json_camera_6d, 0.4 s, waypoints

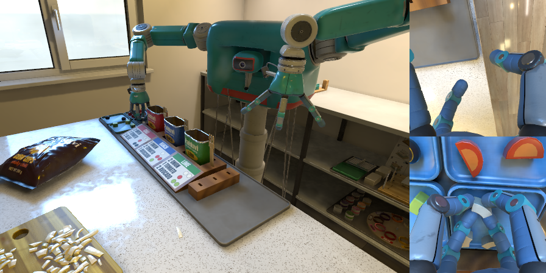R -286 -83 1172, -1 91 42, 100 5 -7, 17, tips 0 -14 123, 15 0 123, 0 16 123, -9 0 121. L 191 -39 658, -5 90 44, 33 -40 86, 40, tips 0 26 123, 95 0 110, 0 -26 123, -96 0 109. Base. Camera 449, 2 -91 -42
{"right": {"position": [-0.286, -0.083, 1.172], "rotation": [0.086, -0.413, 0.907, 0.996, 0.048, -0.073], "gripper": 0.017, "thumb": [0.000, -0.014, 0.123], "index": [0.015, 0.000, 0.123], "middle": [0.000, 0.016, 0.123], "ring": [-0.009, 0.000, 0.121]}, "left": {"position": [0.191, -0.039, 0.658], "rotation": [-0.942, -0.191, 0.275, 0.330, -0.395, 0.857], "gripper": 0.040, "thumb": [0.000, 0.026, 0.123], "index": [0.095, 0.000, 0.110], "middle": [0.000, -0.026, 0.123], "ring": [-0.096, 0.000, 0.109]}, "base": [0.000, 0.000, 0.000]}

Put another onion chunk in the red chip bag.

{"right": {"position": [-0.283, -0.111, 1.155], "rotation": [0.086, -0.413, 0.907, 0.996, 0.048, -0.073], "gripper": 0.002, "thumb": [0.000, -0.011, 0.122], "index": [0.009, 0.000, 0.120], "middle": [0.000, 0.010, 0.121], "ring": [-0.008, 0.000, 0.120]}, "left": {"position": [0.191, -0.039, 0.658], "rotation": [-0.944, -0.189, 0.270, 0.325, -0.395, 0.859], "gripper": 0.040, "thumb": [0.000, 0.027, 0.123], "index": [0.097, 0.000, 0.108], "middle": [0.000, -0.027, 0.123], "ring": [-0.096, 0.000, 0.109]}, "base": [0.000, 0.000, 0.000]}
